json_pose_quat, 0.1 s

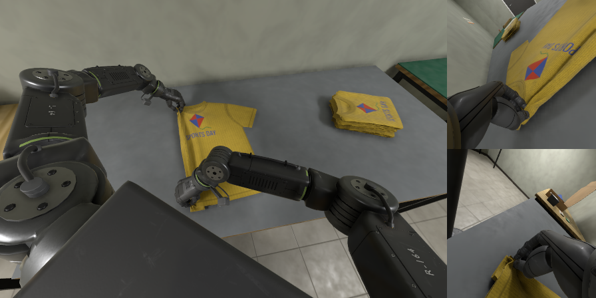R 215 213 22, 0 0 -100, -69 72 0, 0, tips 14 36 103, 18 47 106, 5 44 104, -11 39 103, -23 41 92. L 519 507 22, 5 5 -100, -70 72 0, 0, tips 14 -36 102, 18 -49 105, 4 -48 105, -11 -43 103, -23 -44 92. Base. Head 30 55. Camera 116 39 561, 49 28 -82, 50 -87 0
{"right": {"position": [0.215, 0.213, 0.022], "rotation": [0.001, 0.374, -0.927, 0.000], "gripper": 0.000, "thumb": [0.014, 0.036, 0.103], "index": [0.018, 0.047, 0.106], "middle": [0.005, 0.044, 0.104], "ring": [-0.011, 0.039, 0.103], "little": [-0.023, 0.041, 0.092]}, "left": {"position": [0.519, 0.507, 0.022], "rotation": [0.032, -0.375, 0.926, 0.012], "gripper": 0.000, "thumb": [0.014, -0.036, 0.102], "index": [0.018, -0.049, 0.105], "middle": [0.004, -0.048, 0.105], "ring": [-0.011, -0.043, 0.103], "little": [-0.023, -0.044, 0.092]}, "base": [0.000, 0.000, 0.000], "head": [0.523, 0.960]}

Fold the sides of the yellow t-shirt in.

{"right": {"position": [0.214, 0.213, 0.022], "thumb": [0.019, 0.070, 0.080], "index": [0.015, 0.023, 0.093], "middle": [0.004, 0.035, 0.099]}, "left": {"rotation": [0.032, -0.375, 0.926, 0.013], "thumb": [0.019, -0.069, 0.080], "index": [0.017, -0.026, 0.094], "middle": [0.004, -0.037, 0.099], "ring": [-0.011, -0.042, 0.102]}}
